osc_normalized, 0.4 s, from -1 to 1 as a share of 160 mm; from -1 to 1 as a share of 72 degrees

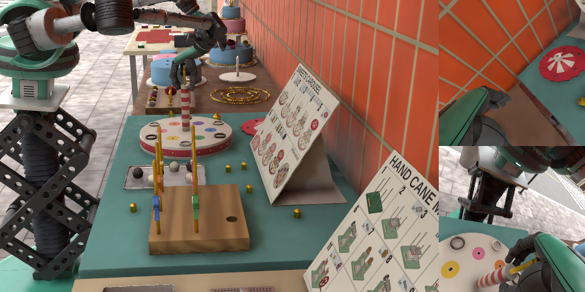R 473 -131 154, 1 1 -100, -80 59 0, 30, tips 15 24 125, 24 69 125, 6 69 126, -10 41 66, -22 39 60. L 575 219 209, -1 1 -100, -98 20 1, 96, tips 15 12 123, 21 -106 124, 4 -106 125, -13 -107 122, -28 -104 102. Base. Camera 415 -1719 573, 10 93 -37, 99 -11 -1

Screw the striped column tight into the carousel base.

[0.002, 0.001, -0.005, 0.001, 0.001, -0.043, 0.89, -0.003, 0.037, 0.000, 0.000, -0.060, 0.006, 0.001, -0.069, 0.006, 0.000, 0.000, 0.000, 0.000, 0.000, 0.000, 0.000, 0.000, 0.000, 0.000, 0.000, 0.000, -1.00, 0.000, 0.000, 0.000, 0.000, 0.000, 0.000, 0.000, 0.000, 0.000, 0.000, 0.000, 0.000, 0.000, 0.000, 0.000, 0.000, 0.000, 0.000]
